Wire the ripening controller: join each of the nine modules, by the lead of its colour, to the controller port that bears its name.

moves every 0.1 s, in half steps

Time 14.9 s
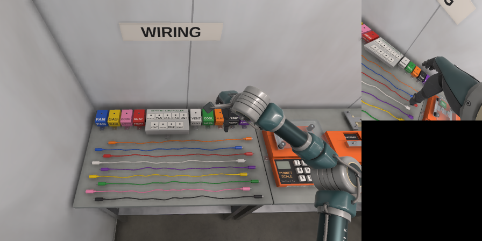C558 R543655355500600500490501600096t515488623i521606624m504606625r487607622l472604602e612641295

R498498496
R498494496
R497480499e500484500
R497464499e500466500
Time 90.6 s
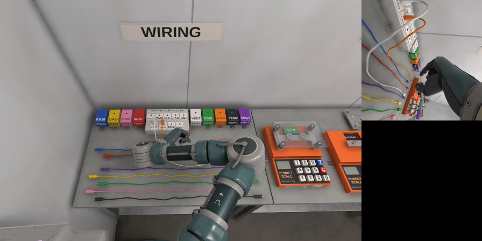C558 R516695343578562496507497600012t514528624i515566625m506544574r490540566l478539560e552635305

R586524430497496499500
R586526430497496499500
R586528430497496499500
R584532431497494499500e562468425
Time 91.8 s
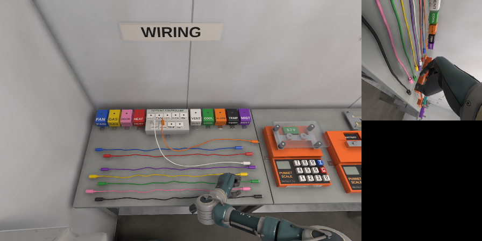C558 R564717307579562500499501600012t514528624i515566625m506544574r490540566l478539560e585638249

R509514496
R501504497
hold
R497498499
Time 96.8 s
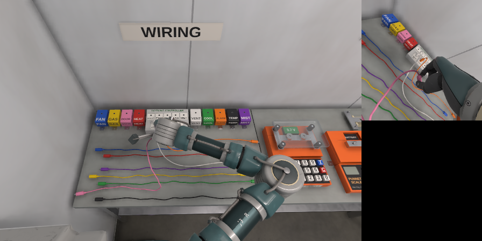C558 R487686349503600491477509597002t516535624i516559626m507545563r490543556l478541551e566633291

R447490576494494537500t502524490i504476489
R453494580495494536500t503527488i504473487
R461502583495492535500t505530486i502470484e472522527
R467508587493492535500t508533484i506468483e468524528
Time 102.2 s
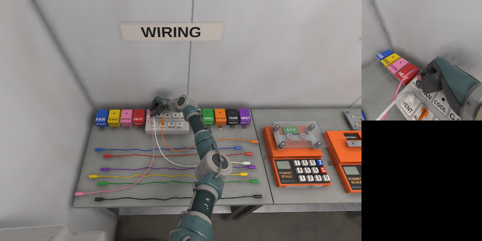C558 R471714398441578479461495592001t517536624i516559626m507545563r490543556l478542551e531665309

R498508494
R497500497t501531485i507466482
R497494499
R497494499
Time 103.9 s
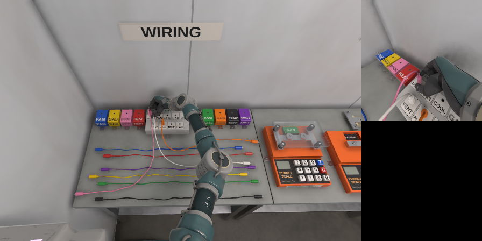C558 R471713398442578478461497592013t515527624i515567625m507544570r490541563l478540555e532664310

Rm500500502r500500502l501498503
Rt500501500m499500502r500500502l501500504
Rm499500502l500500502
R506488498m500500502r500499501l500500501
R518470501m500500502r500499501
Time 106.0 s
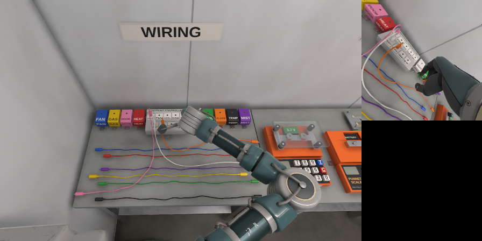C558 R519686359525597498483506598013t515527624i516567625m506543574r490540566l478539559e573633282

R570520460506508461500
R571528467506508461500
R571536473506508461500
R572542479506508463500e508512484
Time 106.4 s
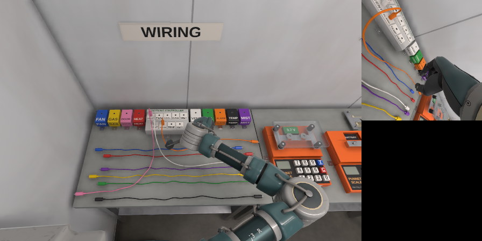C558 R535691352551586500491506599013t515527624i516567625m506543574r490540566l478539559e576634276

R573548488506508463500e506512489
R572554496508508462500e498518501
R571564503506508463500
R565570512506508467500
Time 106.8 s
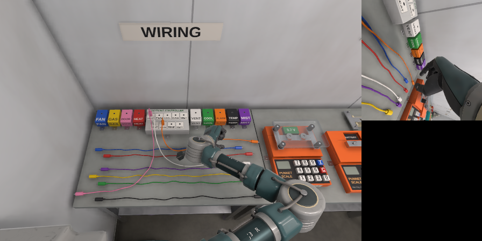C558 R552702351572570500498503600013t515527624i516567625m506543574r490540566l478539559e576638276

R559568517505506476500
R550562516
R538550513
R526536506
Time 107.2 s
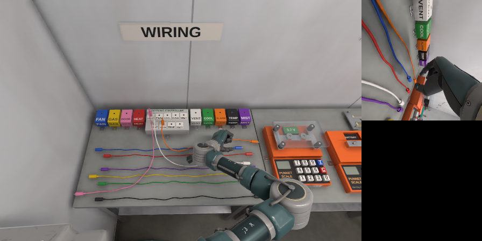C558 R563715354579562499500501600013t515527624i516567625m506543574r490540566l478539559e574643278

R514520503
R504508500
hold
hold
hold
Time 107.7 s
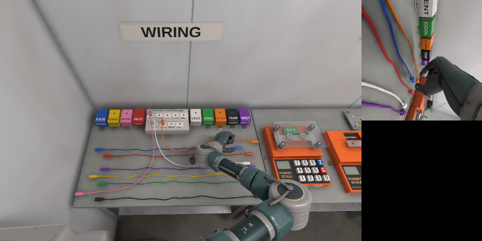C558 R565718355579562499500501600013t515527624i516567625m506543574r490540566l478539559e574644278

R516508502499498498500
R533520506499496498500e504498494
R539530506500494500500e504498494
R533530506500494500500e502504495
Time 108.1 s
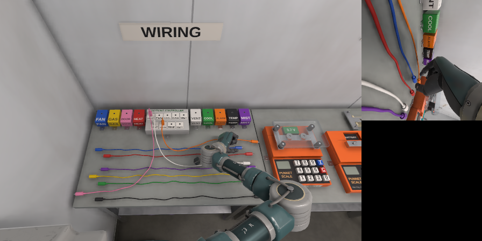C558 R571722356579561501498501600013t515527624i516567625m506543574r490540566l478539559e575644277

R522530502
R511524500
R504512498
hold
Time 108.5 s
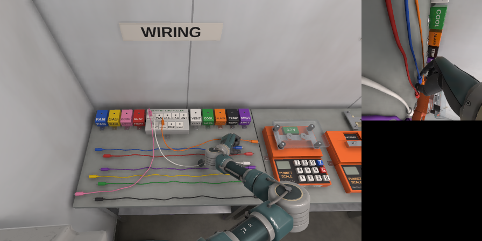C558 R574727357579561502496501600012t515527624i515566625m506543574r490540566l478539559e575646277

hold
R500500496t500505500i500496500
R500498496
Rt500505500
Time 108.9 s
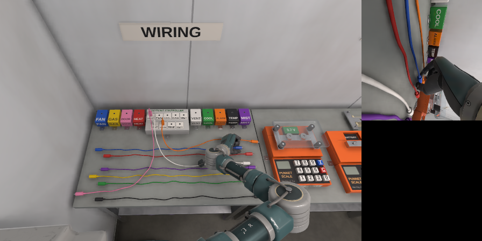C558 R574727357579561502496501600008t514531624i515564625m506543574r490540566l478539559e575646277

Rt501505500i501495500
R497498499t501505500i501495500
R497498499t500505500i500495500
Rt501505498i501494498
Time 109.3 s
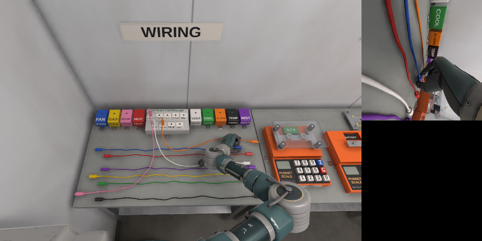C558 R574727357579561502496501600003t515535625i515562626m506543574r490540566l478539559e575646277

Rt502517493i503482493m500500498r500501498l501501498
Rt502519492i503481492m500500497r500500497
Rt501515495i502485495m500500497r500500497l501501497
Rm500500497r500500497
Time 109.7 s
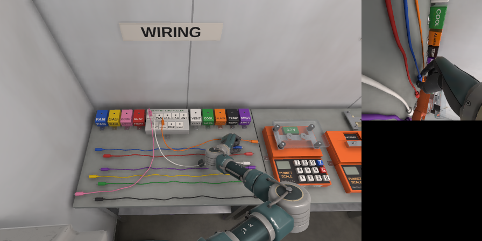C558 R574727357579561502496501600001t515536624i516560625m506544571r490540563l479540556e575646277

Rm500500497r500500497l500500498
R497496497m500500497r500500497l500500498
R489478494
R477458486m500500497r500501497l500501498
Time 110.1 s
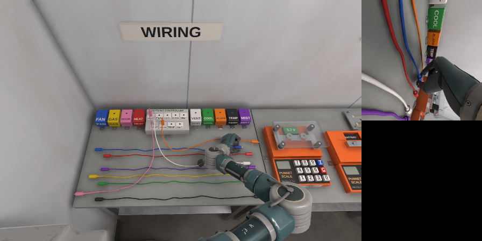C558 R573724356579561502496501600001t515536624i516560625m506544568r490540560l479540554e575645276

R451444475502500504500
R428440462499498507500m500500497r500501497l500501498
R415442457496498512500t502516494i503484494m500500497r500501498l500501498
R410446455494498518500t503519492i504481492e506480493
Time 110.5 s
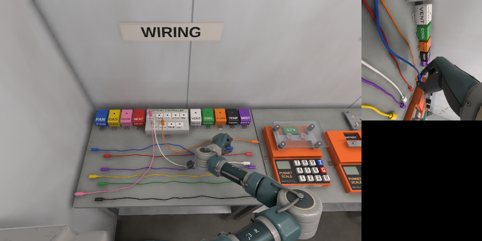C558 R558713349574567503495502600001t515536624i516560625m506544564r490542557l478541551e577642273

R406450454494496522500t503523491i504478491m500501498r500501499e503482497
R404452455495496524500t503525489i504475488r499501499e499484503
R402456456495496524500t504528487i504472486e499486507
R401456458495496524500t505531485i506470484
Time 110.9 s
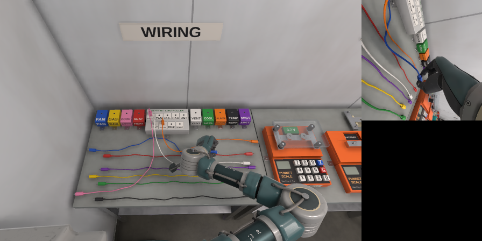C558 R538703340562578502491504599001t514536624i516559625m506545563r490542556l478542551e578638273

R401458463494496526500i506470485r500501500
R401458465492496529500
R401460469492494529500
R400460476491494532500t505528487i505473487e484488530
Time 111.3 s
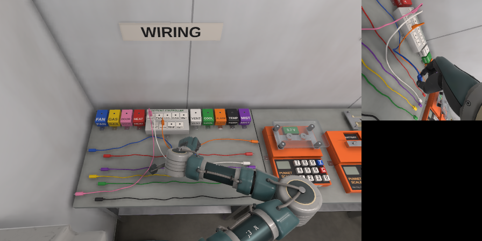C558 R519696334547588501487506599001t515536624i516559625m506545563r490543556l478542551e575637278

R403462486492494533500t504525489i504475489e481482532
R407464495491494536500t504520492i504480492r500500499
R414466505492492538500t503514496i501486495
R421470517492492538500t503517494i499482493
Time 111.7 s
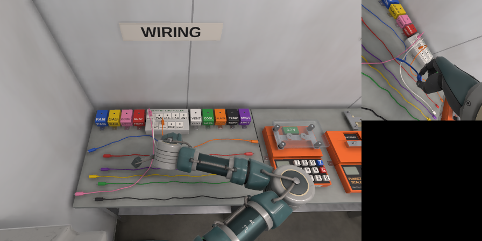C558 R497688334520598497479508597001t514536624i518560625m506545563r490543556l478542551e571634285

R433476532492494538500t505520492i500479491
R441480546490494539500t505525490i503477490
R451486561490492539500t504521492i502480492
R461492572492492538500t505523490i499476489
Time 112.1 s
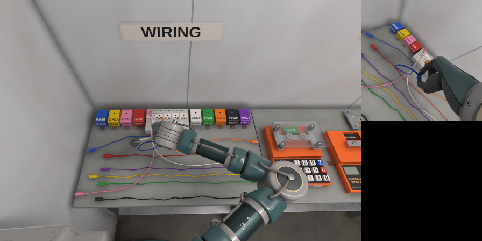C558 R484685344493599490472508596000t514537624i518560626m506545563r490543556l478542551e569635288

R470498586494494537500t507526488i500472486e488514513
R479504595494494537500t508529486i506470485e480516521
R488512602493494535500t505531485e476524525
R496520607494494533500i506470484e469532530
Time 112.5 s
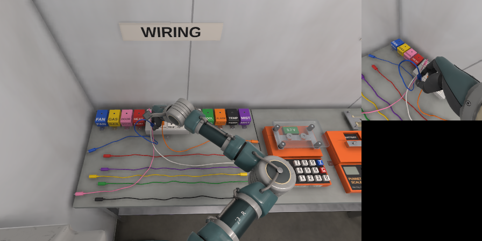C558 R479686365468593483466506594000t518537624i516560625m506545563r490543556l478542551e564639293

R502526610496494532500t502530485i506469484
R505534608495496530500
R508544603494496528500
R510554593495496524500
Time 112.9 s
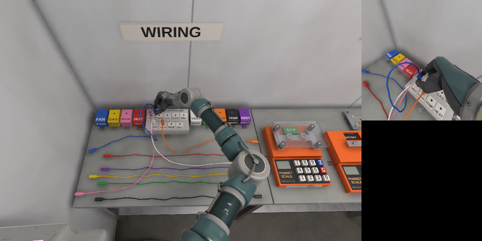C558 R480693387450583477462502592000t518537624i516560625m506545563r490543556l478542551e553649302

R508560572497496519500
R506558552498498512500
R503550529
R501538513
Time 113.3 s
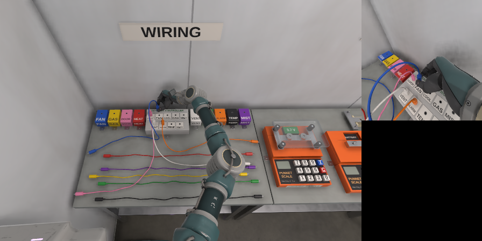C558 R481703398444579475460500592000t518537624i516560625m506545563r490543556l478542551e539657308

R501520502
Rt500523490i504475489
R498500496t498515494i502483493m500501499r500501499l500501499
Rt498513496i502485495r500501500
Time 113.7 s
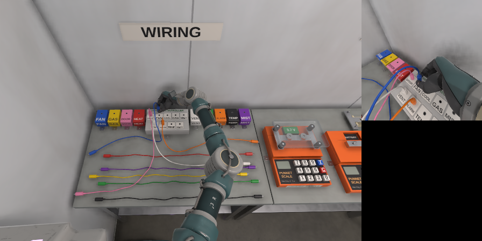C558 R481705398444579476460500592002t516536624i516560625m507545562r490543555l478542550e538658309

R498500496500500500500i502486495
Rt501515495m500500501l501500501
hold
hold
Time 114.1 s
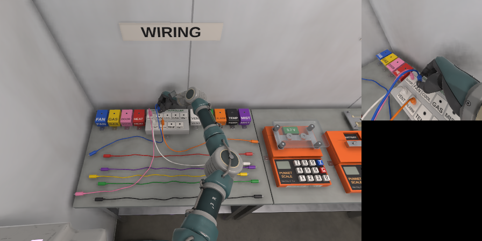C558 R482705398444579476460500592002t514535624i516560625m507546562r490544556l478542551e538659309

R497506497
R497516499501500502500
R497520499
R499516498503500501500
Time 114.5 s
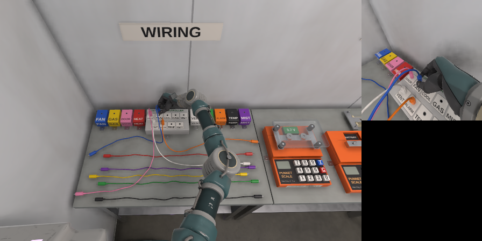C558 R481709398443579476460500592002t514536624i516560625m507546563r490544556l478542551e537660309

R497512497
R498510496
R498510496
R498508496
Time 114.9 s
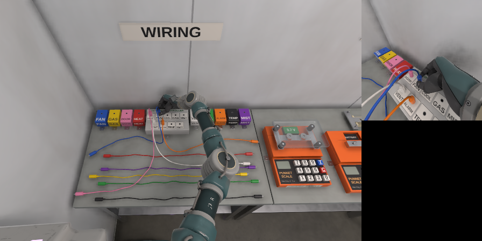C558 R482711398443579476460499592002t515535624i516560625m507546563r490544556l478542551e536662309

R498506496
hold
R498500496
Rt503517494i503484494r500499500
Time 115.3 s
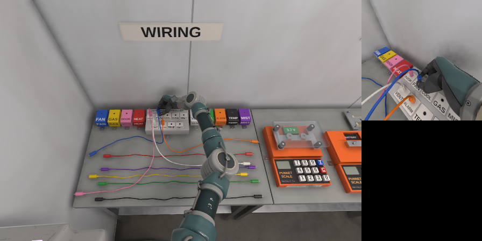C558 R481712398443579477460499592002t515536624i516560625m507546563r490544556l478542551e536662308

Rt503515495i502486495
hold
R498500496
R498502496
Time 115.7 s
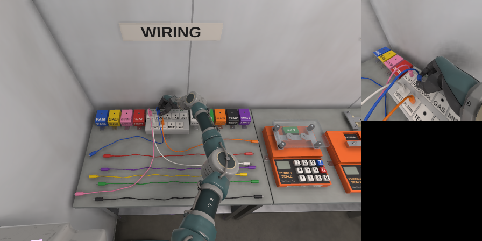C558 R481712398443579477460499592002t515535624i516560625m507546563r490543556l478542551e536662308

hold
Rt502519493i503482493
Rt503522491i504479491
Rt503526489i504476489
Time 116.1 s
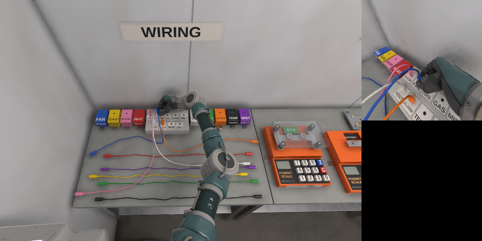C558 R482712398443579477460499592002t516536624i517560625m507546563r490543556l478542551e536662308

Rt504529486i505472486
R497502497t504527488i503474488
R495506498t504529486i502471485
R497510497t505531485i505470484
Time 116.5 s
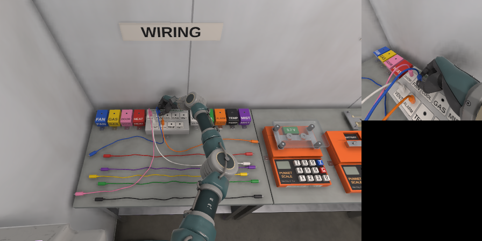C558 R481712398443579477460498592001t515536624i516559625m507546563r490543556l478542551e535663309

R498512494i506470485
R500514494
R500516494
R499520492
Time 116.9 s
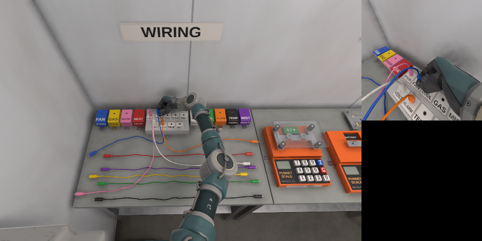C558 R482713398443579477460498592001t516537624i516560625m507546563r490543556l478542551e535663308

R499522492
hold
hold
R498518490
R498520490
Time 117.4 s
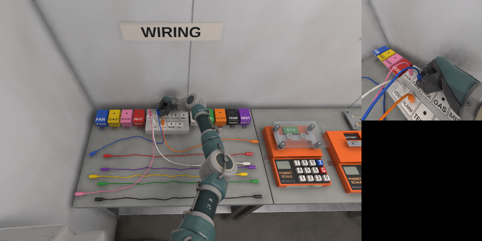C558 R482714398443579477461498592001t517537624i516560625m507546563r490543556l478542551e535664308

R497516493
R497508493e500494504
R496500495
R496496500
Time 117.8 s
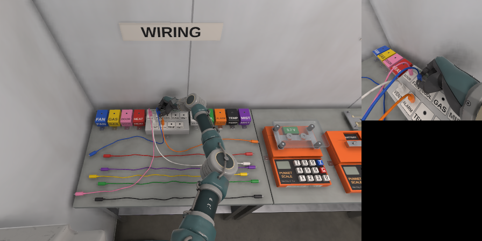C558 R482714398443579477460498592001t516537624i516560625m507546563r490543556l478542551e535662309

R496494500
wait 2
Rt502516494i503484494
Rt501500500i500499500
R497496497t500499500i500501500
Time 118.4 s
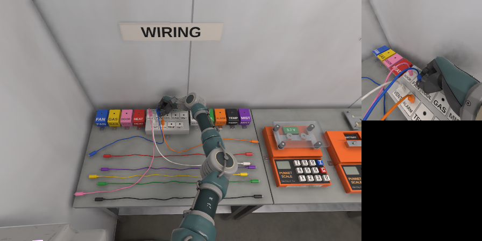C558 R481714398443579477460499592003t516535624i516560625m507546563r490543556l478542551e535662309

Rt500499500i499502500
Rt500499500i499502500
Rt501499500i500502500
Rt500493500i500505500m500498503r500498503l500498502
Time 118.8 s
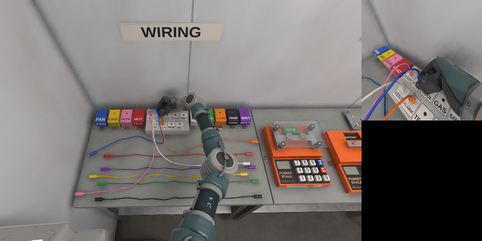C558 R481714398443579477460499592007t516532624i516563625m507546563r490543556l478542551e535662309

Ri500503500m500499503r500497504l500499503
Rt499496500m500500505r500498506l501498505
Rm500500504l500499503
Rm500498505
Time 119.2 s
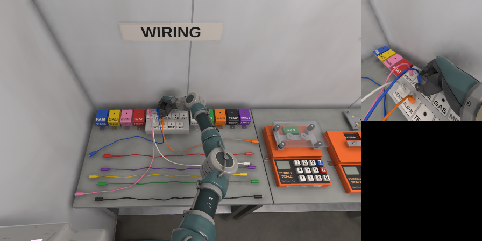C558 R481714398443579477460499592013t515527624i516566625m507544568r490540562l478540556e535662309

Rm500498504r500500502l500500502
Rm500500505r500500502
Rm500500502r500500502
R504490500m500501502r500500502l500500502
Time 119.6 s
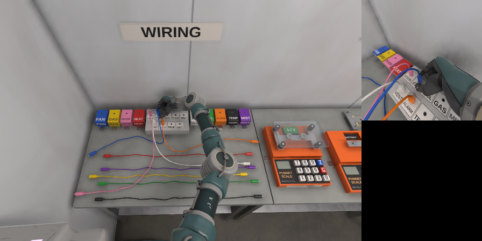C558 R481714398443579477460499592012t515527624i516566625m507543573r490540565l478540558e535662309

R516472502
R528446504
R536422503l501499501
R532410498500500496500
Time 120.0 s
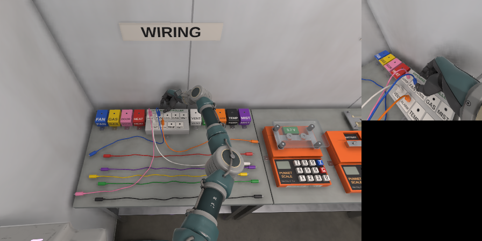C558 R488701399443579477461499592013t515527624i516566625m507544574r490540566l479539559e539658309

R523414486502502488500
R518432465504504479500
R522458437506506472500e583448455
R530480416508508467500e589452442
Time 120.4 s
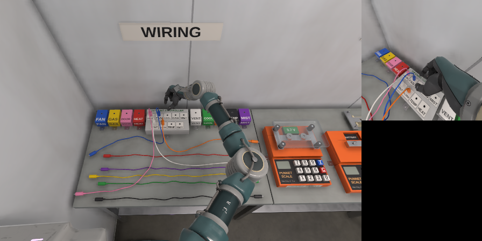C558 R493690391456588481464502593012t515527624i516566625m507544574r490540566l479539560e552648303

R539492404506506467500e580462437
R542498401505506470500e570470434
R543504400505506470500e564472430
R544506402506504472500
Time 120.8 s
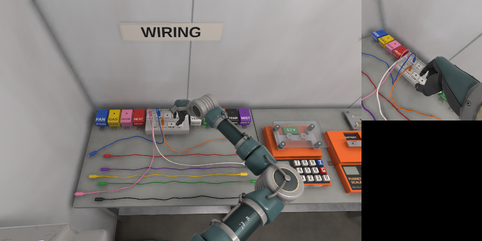C558 R503690370477596487470505595012t515527624i516566625m507544574r490540566l479539560e568640288

R547508403506504472500
R552512405504506472500
R553514407504506472500
R555516406504504472500
